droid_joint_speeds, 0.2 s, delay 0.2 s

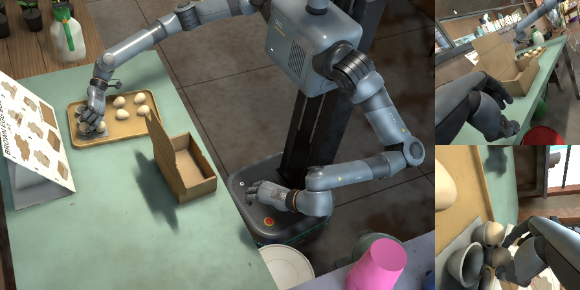R joints 48 46 -44 56 117 -37 -115, 768 -272 837, 71 3 -70, 10 98 14, 18, tips 17 23 124, 26 70 125, 6 45 64, -14 43 57. L joints -24 49 20 123 102 -68 -44, 408 315 891, 6 -38 -92, -62 71 -33, 31, tips 17 -23 124, 26 -71 125, 6 -70 124, -15 -71 121. Torso joints 645. Base. Camera 962 914 2080, -35 -54 -76, -87 49 4

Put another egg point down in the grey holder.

[0.00, 0.00, 0.00, 0.01, 0.00, 0.00, 0.00, 0.78, -0.001, -0.010, 0.001, 0.000, 0.010, 0.001, 0.000, 0.000, 0.000, 0.000, 0.000, 0.000, 0.00, 0.00, 0.00, 0.00, 0.00, 0.00, 0.00, 0.68, 0.000, 0.000, 0.000, 0.000, 0.000, 0.000, 0.000, 0.000, 0.000, 0.000, 0.000, 0.000, 0.000, 0.000, 0.000, 0.00]
